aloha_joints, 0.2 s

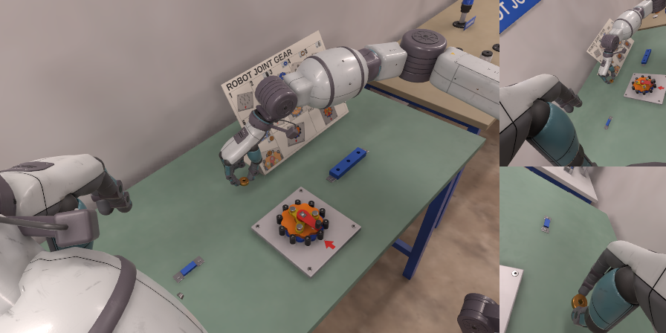R joints 131 25 -90 86 86 -56 11, 845 97 77, 3 -1 -100, 60 80 1, 11, tips 21 35 153, 23 77 155, 9 56 79. L joints 149 60 -57 61 104 -115 -35, 669 560 479, 0 0 -100, -61 79 0, 119, tips 21 14 152, 30 -130 154, 6 -130 154. Torso joints 281. Base. Camera 380 644 820, 45 -56 -70, -83 -55 -9
[2.606, 1.043, -0.989, 1.071, 1.815, -2.008, -0.604, 1.00, 0.021, 0.014, 0.152, 0.030, -0.130, 0.154, 0.006, -0.130, 0.154, 2.288, 0.428, -1.568, 1.505, 1.507, -0.977, 0.186, 0.09, 0.021, 0.035, 0.153, 0.023, 0.077, 0.155, 0.009, 0.056, 0.079, 0.281, 0.000, 0.000, 0.000]

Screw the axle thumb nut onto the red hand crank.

[2.608, 1.042, -0.989, 1.069, 1.813, -2.009, -0.605, 1.00, 0.021, 0.014, 0.152, 0.030, -0.130, 0.154, 0.006, -0.130, 0.154, 2.252, 0.456, -1.491, 1.564, 1.700, -1.030, -0.159, 0.00, 0.022, 0.046, 0.151, 0.025, 0.067, 0.152, 0.009, 0.056, 0.078, 0.280, 0.000, 0.000, 0.000]
